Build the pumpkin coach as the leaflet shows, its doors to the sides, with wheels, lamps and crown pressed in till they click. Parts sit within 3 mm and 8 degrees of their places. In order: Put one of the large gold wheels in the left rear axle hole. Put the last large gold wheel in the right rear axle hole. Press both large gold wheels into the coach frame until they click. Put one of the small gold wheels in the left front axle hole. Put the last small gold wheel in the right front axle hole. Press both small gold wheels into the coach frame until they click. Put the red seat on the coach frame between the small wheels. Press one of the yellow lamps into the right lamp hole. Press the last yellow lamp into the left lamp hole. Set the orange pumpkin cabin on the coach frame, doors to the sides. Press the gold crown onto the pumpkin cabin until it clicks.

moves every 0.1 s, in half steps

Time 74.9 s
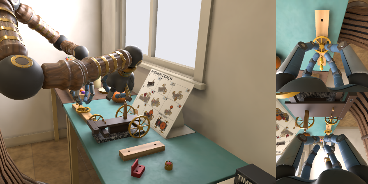C516 R474580512468571563414450512030t500475679i524500679m500525679r476500679e430534387 L422614574500600501478501403032t500526678i527500679m500474678r474500679e366538661

hold
hold
R496500503
hold
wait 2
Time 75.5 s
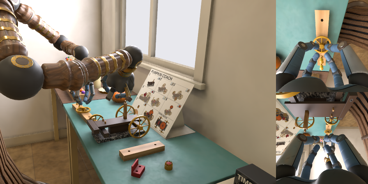C516 R474581512468571563414450512030t500475679i524500679m500525679r476500679e430534387 L422614574500600501478501403032t500526678i527500679m500474678r474500679e366538661

R496498501 L498508500498498498500
L498520502
L496526503
L496528501
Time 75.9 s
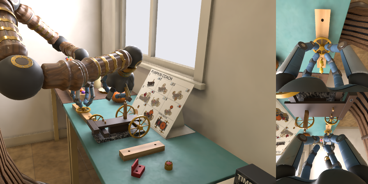C516 R474581512468571563414450512030t500475679i524500679m500525679r476500679e430534387 L423618574500600500479500402032t500526678i527500679m500474678r474500679e364540660

L498526500
L498520500t500498500i497500500m500502500r502500500
L498512500t500493500i492500500m500507500r508500500e504498499
Lt500489500i488500500m500511500r511500500
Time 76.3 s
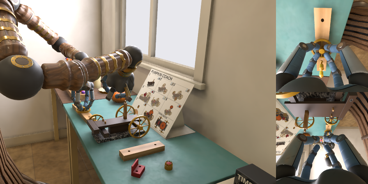C516 R474581512468571563414450512030t500475679i524500679m500525679r476500679e430534387 L423623574500600500479500402024t500521678i522500679m500478679r478500679e364541660

L496500501t500489501i489500500m500511501r511500500
L496500501t500498498i494500496m500505497r506500497
Lt500493494i486500491m499514491r513500491
Lt500487490i478500485m499522484r521500485
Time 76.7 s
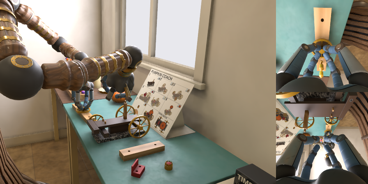C516 R474581512468571563414450512030t500475679i524500679m500525679r476500679e430534387 L422623574500600500479500402017t500518678i518501679m500482678r482500678e364541660

Lt500486491r521500486
Lt500487492m500520487
hold
L498492500
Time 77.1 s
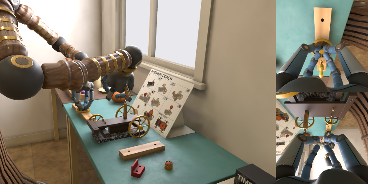C516 R474581512468571563414450512030t500475679i524500679m500525679r476500679e430534387 L423623574500600500479500402016t500517677i518501678m500482678r482500678e364541660

L498484500
L496474501
L498466498
L508458490495502497500
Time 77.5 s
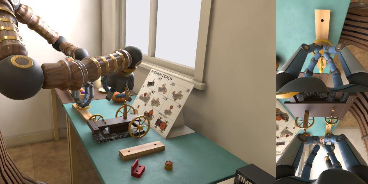C516 R474581512468571563414450512030t500475679i524500679m500525679r476500679e430534387 L423616574501600499478499402016t500517677i518501678m500482678r482500678e364540660

L520452479489502494500e509492502
L544450454477502488500e505502497
L565454431467504480500e501518485
L575456421463506477500e497528478
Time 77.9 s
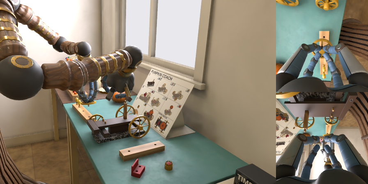C516 R474581512468571563414450512030t500475679i524500679m500525679r476500679e430534387 L435606561511597480475484405016t500517677i518501678m500482678r482500678e365541659

L577458419461506478500e497532474
L579458418460504476500e496536470
L579458418460504476500e497540468
L577456419460504476500e500540463
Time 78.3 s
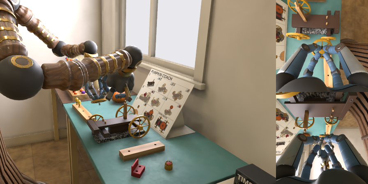C516 R474581512468571563414450512030t500475679i524500679m500525679r476500679e430534387 L453596542524585453467462414016t500517677i518501678m500482678r482500678e366548653

L575458421460504476500e504540458
L561470430470504482500e512532459
L543482444481502488500e519522463
L522490467490500492500e512514477
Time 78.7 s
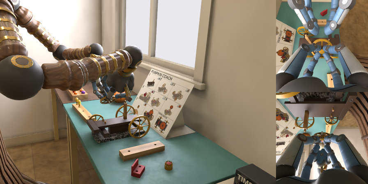C516 R474581512468571563414450512030t500475679i524500679m500525679r476500679e430534387 L466590527531572438460450423016t500517677i518501678m500482678r482500678e370554644

Le500508492
hold
L496500503
L498500500r520500488
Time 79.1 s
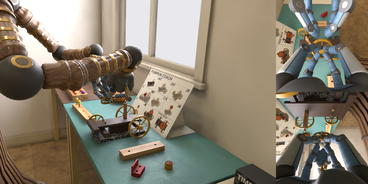C516 R474581512468571563414450512030t500475679i524500679m500525679r476500679e430534387 L466590527532571437460450423016t500517677i518501678m500482678r482500678e370555644

R495504503502500500500
R489510508504502499500
R486516513504502499500
R487516515
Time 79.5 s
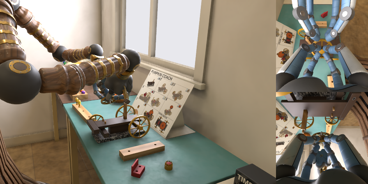C516 R472583514468569565414450511030t500475679i524500679m500525679r476500679e427537388 L466590527532571437460450423016t500517677i518501678m500482678r482500678e370555643

R491514514
R493512514500500500500t500502500i497500500m500498500r503500500
R494506509t500505500i495500500m500496500r505500500
R495502503i494500500m500496500r505500500e504498501
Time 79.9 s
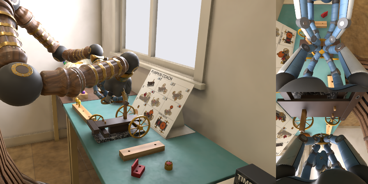C516 R471586516468569565414450511025t500478679i522500679m500523679r479500679e427539390 L466590527532571437460450423016t500517677i518501678m500482678r482500678e370555643

R496500501t500505500i494500500m500495500r505500500e504496499
Rt500505500i494500500m500495500r506500500e504498501
Rt500505500i499500499m500495500r506500500
Rt500499500m500495500r501500499
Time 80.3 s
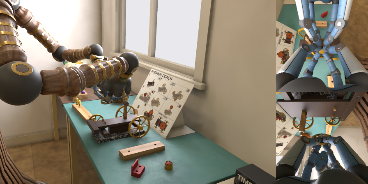C516 R471586516468569565414450512016t500482680i518499680m500518679r483500680e428538389 L466590527532571437460450423016t500517677i517501678m500482678r482500678e370555643

Rm500495500
Rt500507496i489501495m500493495r510500494
Rt500515493i481501491m500486491r519500491 Lt500490495i484500491m500515492r515500492
Rt500519490i475501486m501480486r524499486 L496498501t500497498i494500497m500505497r505500497
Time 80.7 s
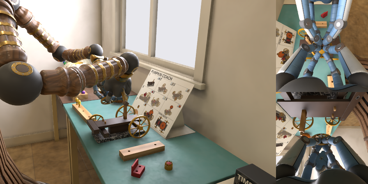C516 R471586516468569565414450512010t500485678i514498678m499515678r486502678e428538389 L466590527532571437460450423016t500518678i518501678m500482678r482500678e370555643

Rr523497487 L496498503t500501500i501500500m500499500r499500500
Rt500510494i488503493m503486492r516495491 Lt500501500i501500500m500499500
Ri488504493 Lt500501500i502500500m500498500r499500500
Ri488505494r516494491 Lt500502499i502500499m500498499r498500499
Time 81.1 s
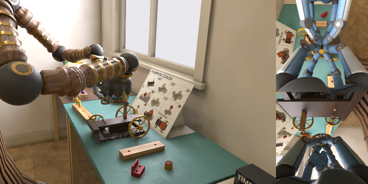C516 R471586516468569565414450512010t500485678i513497677m499515678r486503678e428538389 L466590527532571437460450423021t500520678i520501678m500480678r480501678e370555644

L496496503
L489484515
R496498501500502500500i487506493r515493491 L476478530
R497498495495508505500 L448506535504500501500t500501501i503499501m500498501r498500501e459498527
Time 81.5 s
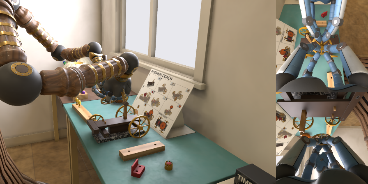C516 R471586516469569565415449513010t500485678i513498678m499515678r486502678e427538389 L463588531533571438460451423023t500522677i521501678m500479677r478501677e367554646

R497496486488518513500r516492491 L427546532507500505500t500501502i500499502m500499502r500499502e443506522
R499496474478532523500t500511494i486506492m503485491r517492490 L433582522509500506500t500495501i494499501m500505501r506499501e447516509
R500498461468544531500t500513492i484507490m503483489r519491488 L450604513509500506500t500494501i495500500m500505501r505500500e458520496
R501498457464552534500t500515492i482507489m503481488r521491487 L459614509509500504500t500495498i493500496m500507497r507500496e465520491
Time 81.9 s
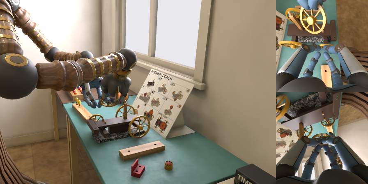C516 R471586509472575559434440545010t500485678i513498678m499514677r486502678e427533385 L450607535530576442462454420016t500517679i518500679m500482679r482500679e354558648

R501498457466556534500t500515491i481507488m503480487r522491486 L463610508507500505500t500499500i497500500m500502500r502500500e469518490
R499498457466558532500 L475586499505500503500t500496501i497500501m500504501r503500501e485518485
R497496458465560530500i482508488m504480487r522490486 L488558490504500501500t500497501m500502501
R499496457467560529500 L494528489t500499499i497500499m500503499r502500499
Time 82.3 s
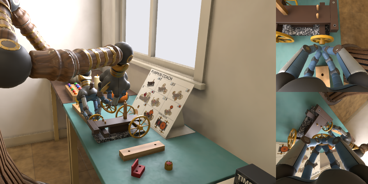C516 R472586500478583551471444578009t500485678i513498677m499514677r486502678e427524379 L445624535529578445462456418010t500514679i515500679m500485679r485500679e350562645

R501496457469562529500 Lt500492496i487500494m500512494r512500494
R499498457471562527500 Lt500499500i499500500m500502500r502500500
R499498457470564525500i482509489r522489485 L496498503t500497498i495500497m500505497r505500497
R500498459470566523500e501470487 Lt500498499i497500498m500503498r503500498
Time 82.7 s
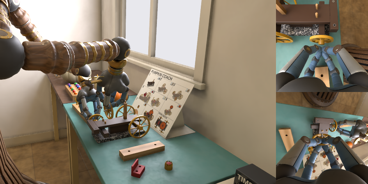C516 R473586489483590540530466589009t500485678i513498677m499514677r486502678e425519375 L445625534529579445463457418005t500512678i511500678m500488678r488500677e350562645

R498500462472566520500e502472489 Lt500500501i501500501m500500501r499500501
R497510468475566517500t499515491i482510489m505480487r522488486e501486496
R499518476475568516500 Lm500500501
R499524484476570511500
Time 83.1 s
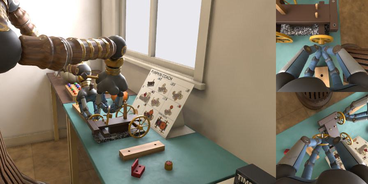C516 R473589481489595529575489566009t500485678i513498677m499514677r486502678e425515374 L445625534529579445463457418007t500513679i513500679m500487679r486500679e350562645

R496530493477570509500
R495538497479572508500t499515491r522487485
R496542503479572506500
R497542505478572504500t499515490i482511489r522486485
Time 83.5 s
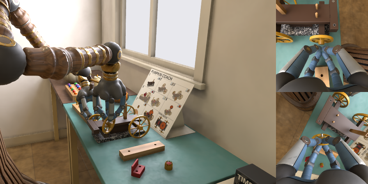C516 R473599480496598517598501518009t500485678i513498677m499514677r486502678e425522377 L445625534529579445463457418007t500513679i513500679m500487679r487500679e350562645

R497542505478570504500t499515490
R496544503480566504500t499515490m506480487
R496546503484556503500t499515491e507544533
R498542500490534502500t499516491i483512489e504528522
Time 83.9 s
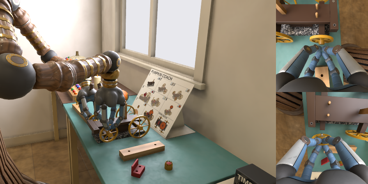C516 R473609480497600505596504472009t500485678i513498678m499514677r486502678e426533384 L445625534529579445463457418007t500513679i513500679m500487679r487500679e350562645

R498534500496512501500t499516491
R496520501t499513492i486512491m506483490r519488488
Rt499511494i489510494m507487492r516490491
Rt499511494
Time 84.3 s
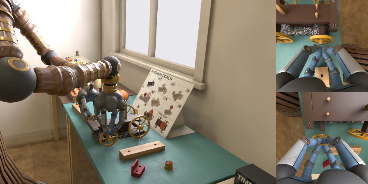C516 R473613480497600505595504470010t500485678i513498678m499515677r486502678e426535385 L445625534529579445463457418007t500513679i513500679m500487679r487500679e350562645

Rt498511493i488510493
Rt498512493
Rt498512493
Rt498511493m506486491
R498496500t498511493
Rt498511493m507486491
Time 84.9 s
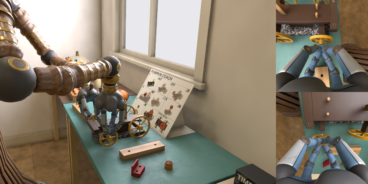C516 R473613480497600505595504470010t500485678i514498678m499515677r486502679e426535385 L445625534529579445463457418007t500513679i513500679m500487679r487500679e350562645

Rt498512494
Rt498512494
Rt498512494
Rt498512493
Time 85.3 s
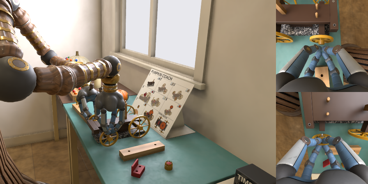C516 R473613480497600505595504470010t500485678i514498678m499515677r486502679e426535385 L445625534529579445463457418007t500513679i513500679m500487679r487500679e350562645

R496500503t498512493
R495502507500502498500t498512493
R496502509498502498500t498512493
R494502509t498512493
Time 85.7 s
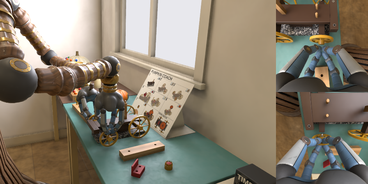C516 R473613481498600504595503469010t500485678i514498678m499515677r486502679e426536386 L445625534529579445463457418007t500513679i513500679m500487679r487500679e350562645

R492500512t498512493
R491500514500502498500t498512493
R491500516t498512493
R491500516t498512493
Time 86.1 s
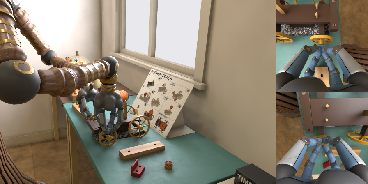C516 R472614484499600503595503468010t500485678i514498678m499515677r486502679e427537388 L445625534529579445463457418007t500513679i513500679m500487679r487500679e350562645

R491500514t498512493m508486492
R494498509t498512493
Rt498512493
Rt498512492
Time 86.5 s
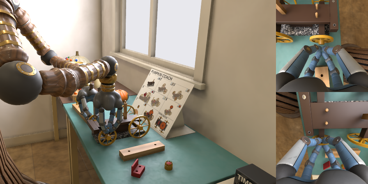C516 R471614486498600503595503468010t500485678i514498678m499515677r486502678e428538389 L445625534529579445463457418007t500513679i513500679m500487679r487500679e350562645

Rt498512492
Rt498512493r516489490
Rt499506497i494504497m504493496r508496496
R496496501t500500501i499500500m500499500r500500501
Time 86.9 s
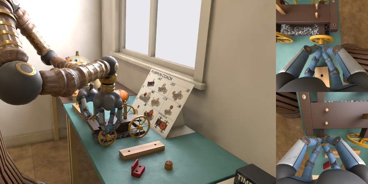C516 R471614486498600504595503468011t500485678i514498678m499515678r486503679e428538389 L445625534529579445463457418007t500513679i513500679m500487679r487500679e350562645

Rt500499500i501500500m500501500r499500500
Rt500499500i502501500m500502500r498499500
Rt500498499i502501499m501502499r498499499
Rt500498499i503501499m501503499r497499499
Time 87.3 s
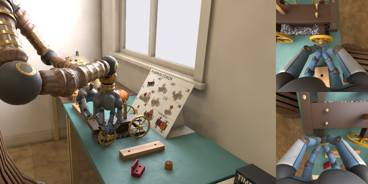C516 R471614486499600504595503468016t500482679i516497678m499518677r484503679e428538389 L445625534529579445463457418007t500513679i513500679m500487679r487500679e350562645

R500488498t500492500i509502500m501509501r490498500
R501470494505498503500t500493500r491498500
R509472476519498510500i506502501m500505501e486462464
R523494446537500521500r498499501e454452438
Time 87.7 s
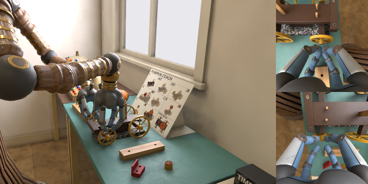C516 R472610482493599513595511470031t500475678i524500678m500525678r475501678e426534385 L445625534529579445463457418007t500513679i513500679m500487679r487500679e350562645

R529526435553500528500t500506500i495501500m500495500r506499500e424490450
R526558448559500529500t500511500i489500500m500489500r511499500
R514570470552500524500t500511500i489500500m500489500r511499500
R501556496536500517500t500503499i495500498m500495498r506500498
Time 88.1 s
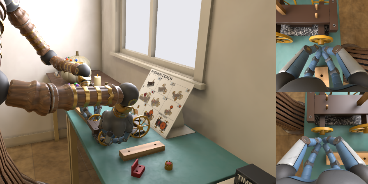C516 R476621474474583550590540480011t500486679i515500679m500516679r484500679e412539380 L445624534529579445463457418007t500513679i513500679m500487679r487500679e350562645

R494534509520500508500t500501500i498500500m500498500r502500500
R495512507509500502500t500502499i497500498m500497498r504500498
R496500501t500508496i488500494m500488494r512500494
Rt500500501i500500501m500500501r501500501
